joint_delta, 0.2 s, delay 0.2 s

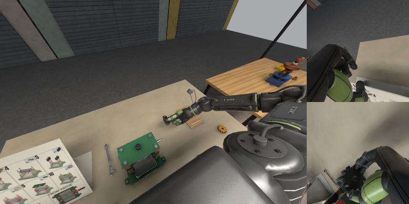R joints 59 89 -98 110 -30 36 -133, 340 -261 920, 2 100 -5, 39 -5 -92, 39, tips 15 18 124, 23 73 125, 6 73 125, -10 42 56, -22 42 51. L joints 117 71 -90 125 -106 103 -99, 413 334 1159, 0 0 -100, -83 -56 0, 14, tips 17 -26 106, 17 -68 107, 6 -43 74, -10 -40 66, -21 -39 59. Torso joints 454. Base. Head -28 47. Camera 93 -38 1423, 60 -32 -73, -47 -88 0

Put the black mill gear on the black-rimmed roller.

R390476451586640354302485t505535489i499481495m499483494r500501499l500500500 Lt500500500i499500501m500500500r500500500l500500500
